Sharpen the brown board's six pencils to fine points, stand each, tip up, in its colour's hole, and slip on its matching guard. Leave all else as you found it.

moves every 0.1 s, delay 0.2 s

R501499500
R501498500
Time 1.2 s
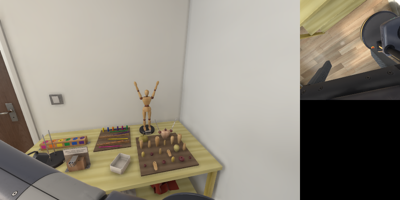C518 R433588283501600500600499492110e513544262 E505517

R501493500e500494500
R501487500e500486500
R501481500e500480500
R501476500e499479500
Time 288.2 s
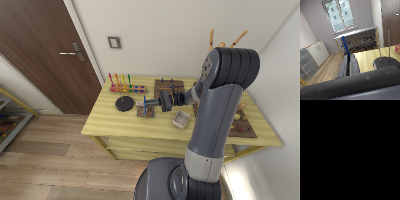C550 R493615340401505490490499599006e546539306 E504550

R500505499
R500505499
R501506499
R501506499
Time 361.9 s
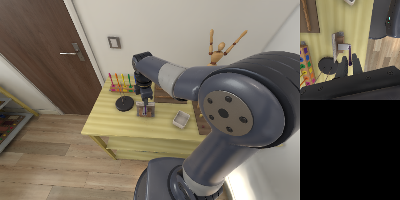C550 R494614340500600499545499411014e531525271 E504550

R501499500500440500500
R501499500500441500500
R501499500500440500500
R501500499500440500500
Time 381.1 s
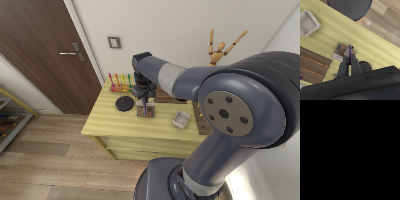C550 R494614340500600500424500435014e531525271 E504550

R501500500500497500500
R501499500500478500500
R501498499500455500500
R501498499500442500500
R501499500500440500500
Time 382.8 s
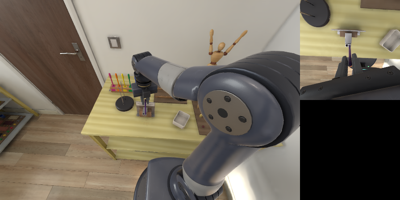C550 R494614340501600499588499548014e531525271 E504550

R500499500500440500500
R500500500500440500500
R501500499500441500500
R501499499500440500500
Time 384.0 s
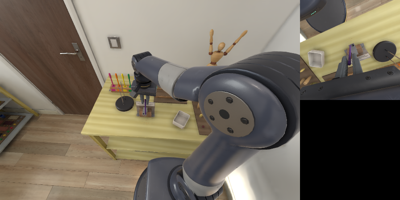C550 R494614340501600500401501485009e531525271 E504550

R501500499500497500500
R501500500500503499500
R501501500500523499500
R501502500500546500500
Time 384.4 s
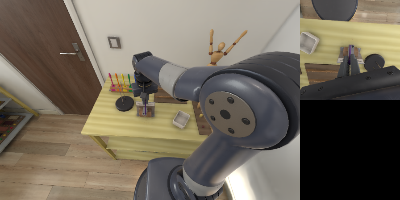C550 R494614340500600500404500473006e531525271 E504550

R501502500500558500500
R501502500500559500500
R501502499500561499500
R501502499500561499500
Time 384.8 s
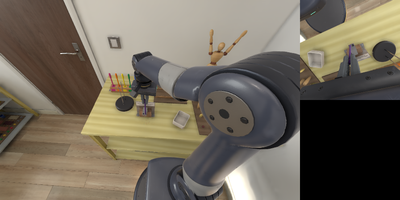C550 R494614340500600500412500548006e531525271 E504550

R502502500499561499500
R502502500499560500500
R501502499500561500500
R501502499500561499500
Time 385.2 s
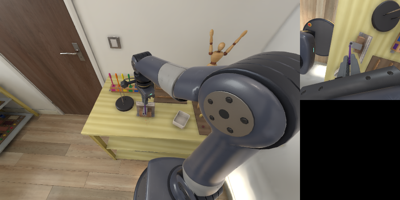C550 R494614341501600500472501596006e531525271 E504550

R501502499499561499500
R501502500499561500500
R501502499500560500500
R501502499500560500500
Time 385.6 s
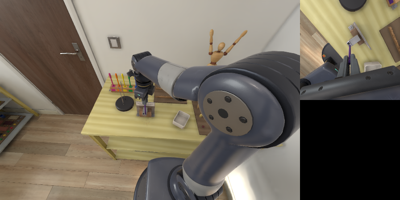C550 R494614340501600499559500581006e531525271 E504550

R501502500500560500500
R501502500499561500500
R501502500499560500500
R501502500500561499500
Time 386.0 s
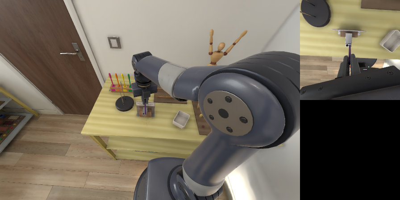C550 R494614340500600499600500505006e531525271 E504550

R501502499500560499500
R501502499500560499500
R502502500500561500500
R502502500499560500500
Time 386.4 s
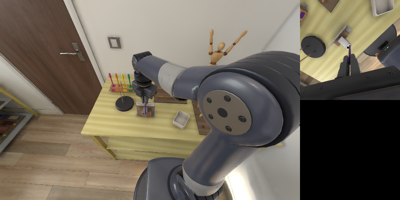C550 R494614340500600499566499425006e531525271 E504550

R501502499499560499500
R501502499500560499500
R502502499500560499500
R502502499499557500500
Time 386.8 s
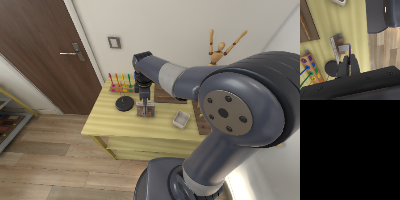C550 R494614340500600500482500402006e531525271 E504550

R501502499499537500500
R501502499500515500500
hold
hold
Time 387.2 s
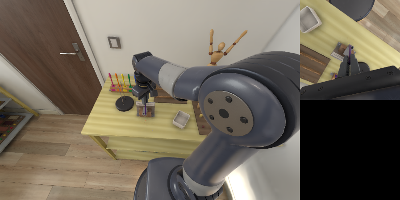C550 R494614340500600500425500433006e531525271 E504550

R501500500
hold
hold
hold
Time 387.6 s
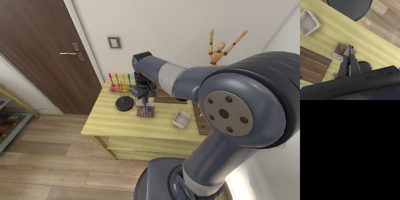C550 R494614341500600500424500435006e531525271 E504550

R501500499500500500510
R501500499500500500508
R501499500500500500511
R501501500498496497500
R501505499494491494500
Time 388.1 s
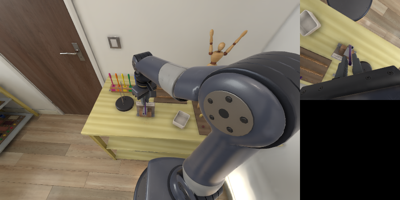C550 R494614340500600500424500435016e531525271 E504550

R500509499489483488500
R501512499485475481500
R501514499485469475500
R502514499487467472500
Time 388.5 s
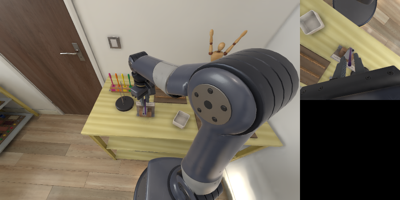C550 R494617340519597487442500418022e523529281 E504550

R503512499490468471500
R504511500494470471500
R503510500497471472500
R503510500500471472500
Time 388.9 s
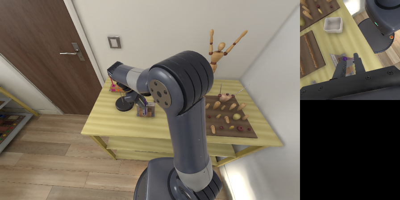C550 R495622340559580489482500402022e507537290 E504550

R503509501504472474500
R503508502506473475500
R503508502508474476500
R502508502511474478493
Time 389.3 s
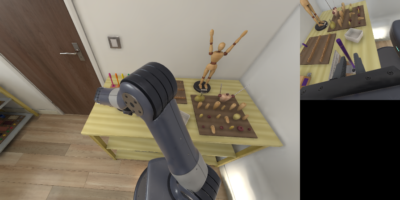C550 R496627341585545527530500405022e495542289 E504550

R502507503512475480500
R501506503513477482500
R501504502511482487500
R500502501507488492500
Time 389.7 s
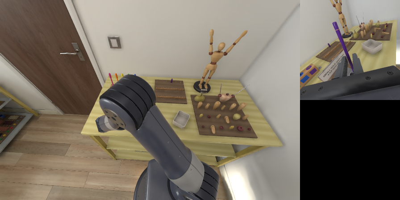C550 R496630342577510562563500422015e484549287 E504550

R501501500504493496500
hold
R501500500
hold
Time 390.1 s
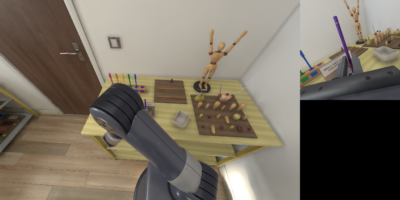C550 R496631343569499572572500431015e481552286 E504550

R501500500500501500485
hold
R500499501
hold
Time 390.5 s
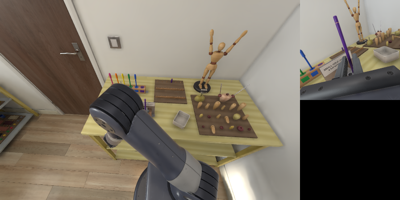C550 R496631343570499572572500430008e481552287 E504550

hold
R501500500
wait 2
R501496500
R501490500
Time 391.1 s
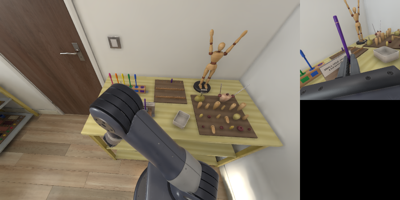C550 R496631343570500571571499430006e481552287 E504550

R501483500
R501476500
R501470502499499503500
R500467506498498507500
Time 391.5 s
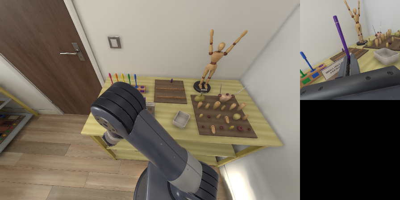C550 R496626343570500571571499430006e485547284 E504550

R500471514495496517500
R499478522492495527500
R498487526489494533500
R495494528488493537500
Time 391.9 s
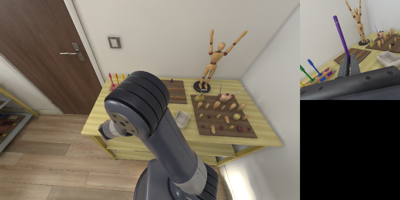C550 R496613348566516574573509433006e503534278 E504550

R494498528488494539500
R494500528487495540500
R493501527486496538500
R493502525487496535500
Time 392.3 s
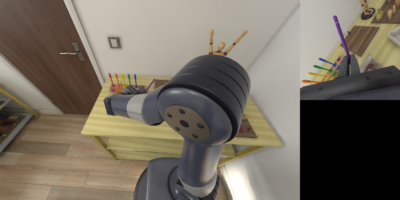C550 R494611360538559571566537434006e523526271 E504550

R493501523489497532500
R494501521489498529500
R495501518490498525500
R496501516490499523500
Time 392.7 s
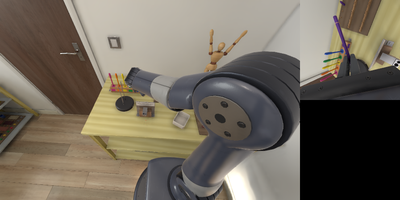C550 R491612370498581559545553429006e530525272 E504550

R495501516489499524500
R494502517488498525500
R494502519487498528500
R493500521485497531500
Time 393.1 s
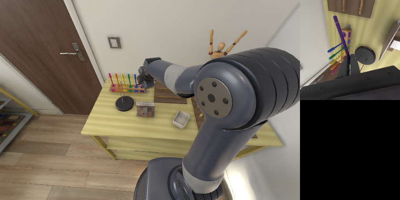C550 R489613378467583546527554420006e532527281 E504550

R493499524483497533500
R493499525482496535500
R494499526481496536500
R495499526481495536500
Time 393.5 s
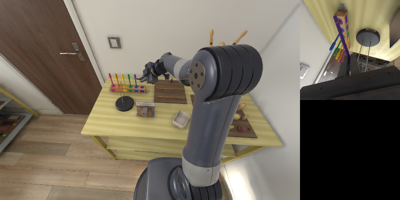C550 R486613388430567526507542409006e535536302 E504550

R496500525481495534500
R497502525481494532500
R497507526484494528500
R498513525487495522500
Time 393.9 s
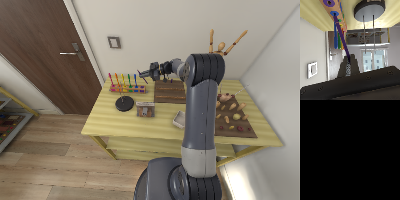C550 R484613400404527506498516401006e540557326 E504550

R499519517492497513500
R499522507496499505500
R499517501
R499510499
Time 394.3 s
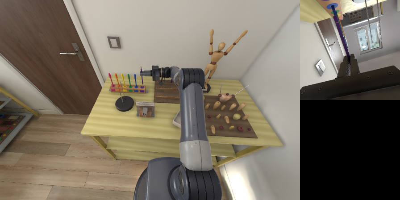C550 R484620409400500498502501400006e541577338 E504550

R500504499500500500500
hold
R500499499
hold
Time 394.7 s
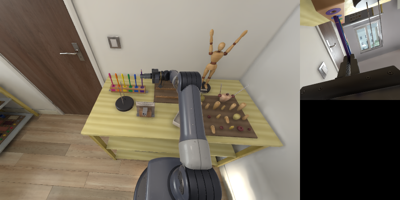C550 R484624409400500498502500400006e541579339 E504550

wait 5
R500499498
R499501498
R499503498
R500504498
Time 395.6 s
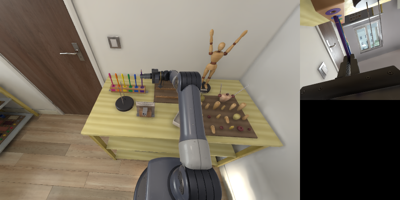C550 R483624409400500498502500400006e540579339 E504550

R501504498
R501504499
R501504499
R500505499
